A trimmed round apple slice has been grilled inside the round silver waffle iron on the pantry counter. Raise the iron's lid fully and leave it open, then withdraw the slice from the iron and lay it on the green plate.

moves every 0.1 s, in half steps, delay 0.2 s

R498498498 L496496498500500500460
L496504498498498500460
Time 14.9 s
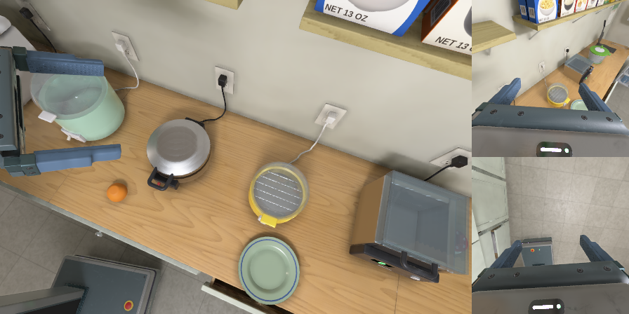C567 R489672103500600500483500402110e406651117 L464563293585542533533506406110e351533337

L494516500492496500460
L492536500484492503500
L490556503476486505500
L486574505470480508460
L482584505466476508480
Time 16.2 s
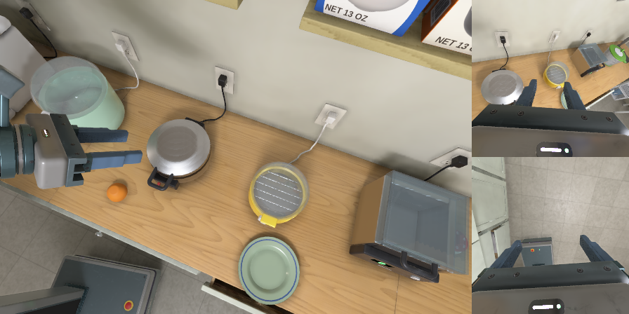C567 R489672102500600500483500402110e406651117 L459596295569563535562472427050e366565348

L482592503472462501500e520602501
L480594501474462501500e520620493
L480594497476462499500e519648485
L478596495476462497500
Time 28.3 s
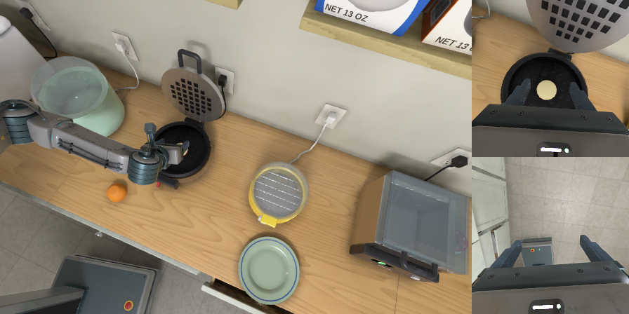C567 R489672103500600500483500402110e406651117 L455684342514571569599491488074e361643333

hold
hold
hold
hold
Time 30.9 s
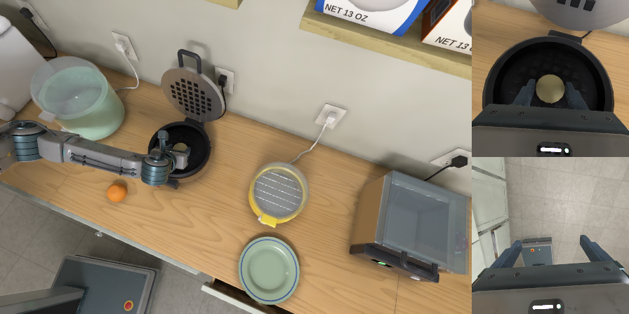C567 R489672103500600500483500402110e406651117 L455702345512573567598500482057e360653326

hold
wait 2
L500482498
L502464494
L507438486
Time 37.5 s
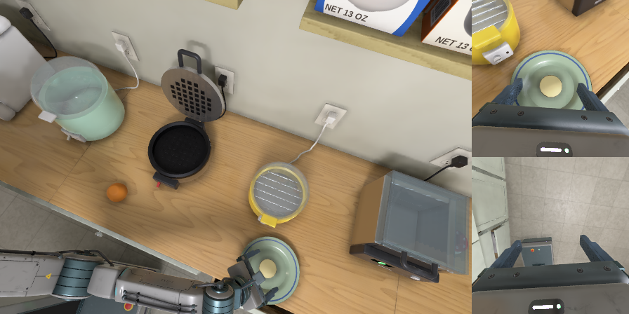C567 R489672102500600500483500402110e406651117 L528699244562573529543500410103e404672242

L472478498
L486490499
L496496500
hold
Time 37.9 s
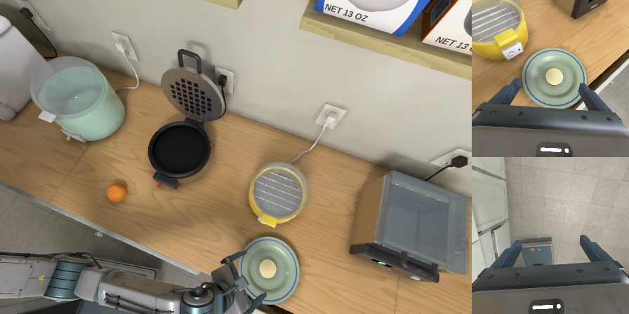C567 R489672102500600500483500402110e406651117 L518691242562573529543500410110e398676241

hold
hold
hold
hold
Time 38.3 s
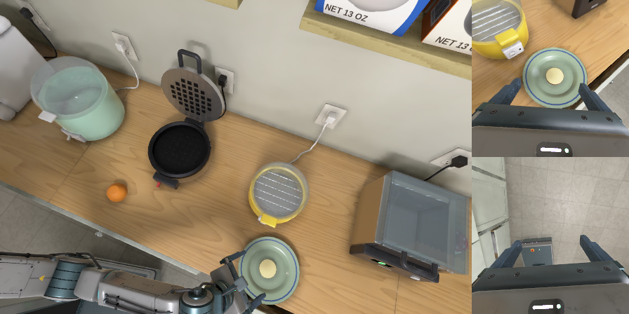C567 R489672102500600500483500402110e406651117 L518691242562573529543500410110e398676241

hold
hold
hold
hold
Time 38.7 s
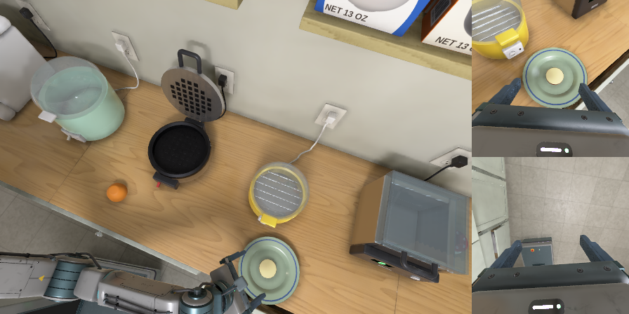C567 R489672102500600500483500402110e406651117 L518691242562573529543500410110e398676241

hold
hold
hold
hold
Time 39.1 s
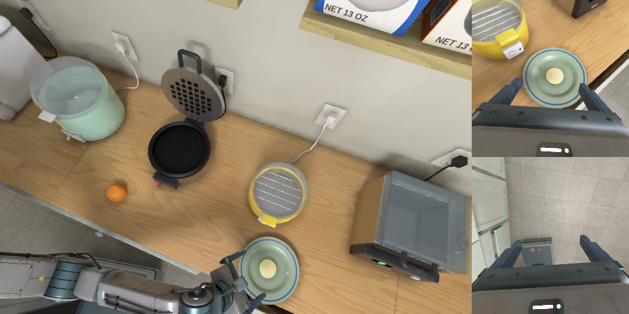C567 R489672102500600500483500402110e406651117 L518691242562573529543500410110e398676241

done
